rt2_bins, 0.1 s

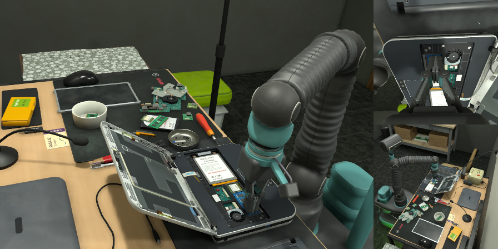R 419 209 40, 0 -2 -100, 100 -3 0, 0. Camera 805 661 575, -38 -76 -53, -91 40 8

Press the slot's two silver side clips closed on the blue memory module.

0 128 128 128 128 128 128 255
